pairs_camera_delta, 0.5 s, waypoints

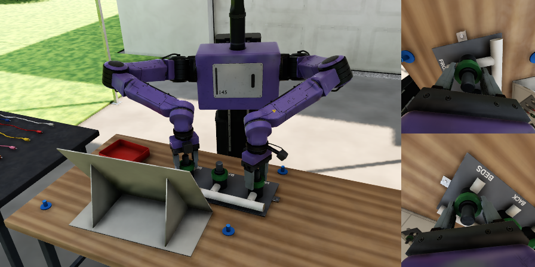R -52 116 1310, 5 87 49, 94 -21 27, 57. L 184 157 1206, 6 87 49, -74 37 -57, 57. Base. Camera 799, -6 -87 -49

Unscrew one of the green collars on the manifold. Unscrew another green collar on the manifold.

R: position x=+0 y=-1 z=-1 rotation rx=-3.5 ry=-62.0 rz=-35.5 grip=-15 | L: position x=-1 y=+0 z=+0 rotation rx=-4.0 ry=-62.1 rz=-35.0 grip=-15
